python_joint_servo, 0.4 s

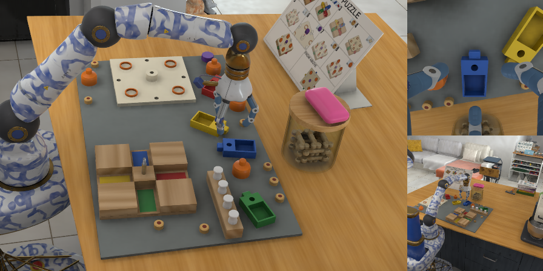R joints 3 34 -16 65 9 83 -61, 584 -115 114, -1 1 -100, 74 68 0, 72, tips 0 -44 146, 38 22 146, -38 22 147. Torso joints 432. Base. Camera 17 -1304 1152, 30 71 -64, 94 -32 9
arm.servo_j([0.061, 0.586, -0.277, 1.139, 0.161, 1.447, -1.057])
arm.gripper.move(0.072)
arm.move_thumb(0.000, -0.044, 0.146)
arm.move_index(0.038, 0.022, 0.146)
arm.move_middle(-0.038, 0.022, 0.147)
torso.move(0.432)
base.move(0.000, 0.000, 0.000)

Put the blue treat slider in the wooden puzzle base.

arm.servo_j([0.056, 0.600, -0.265, 1.283, 0.163, 1.281, -1.066])
arm.move_index(0.038, 0.022, 0.147)
